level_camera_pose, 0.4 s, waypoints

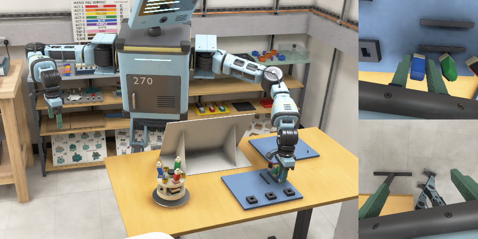R -548 849 1652, -1 100 0, -55 -1 84, 110. L 483 1036 1500, 1 100 0, -15 0 99, 28. Base. Camera 1074, 1 45 89, 100 -2 0
R363712663499600500445499584110 L621759625501600500485500599028 B500500500

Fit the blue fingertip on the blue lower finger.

L621759625501600499485501599010
